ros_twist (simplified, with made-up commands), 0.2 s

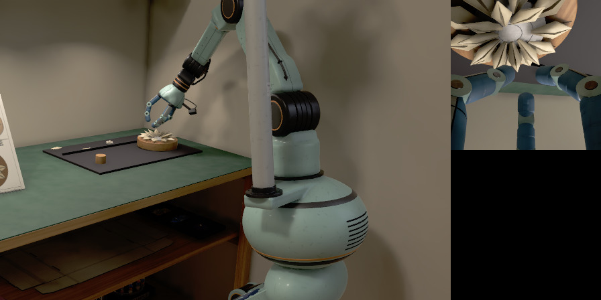R 569 -81 100, 37 38 -85, -7 92 39, 24, tips 0 -20 147, 17 10 147, -18 10 147. Base. Camera -804 1252 518, 60 -76 -25, -77 -63 9

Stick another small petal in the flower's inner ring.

twist: {linear: {x: 0.006, y: 0.014, z: 0.031}, angular: {x: 0.24, y: 0.24, z: -0.48}}
gripper: {position: 0.006}
thumb: {thumb_x: 0.000, thumb_y: 0.046, thumb_z: -0.021}
index: {index_x: -0.060, index_y: -0.035, index_z: -0.030}
middle: {middle_x: 0.055, middle_y: -0.030, middle_z: -0.025}
cmd_vel: {linear: {x: 0.000, y: 0.000}, angular: {z: 0.00}}
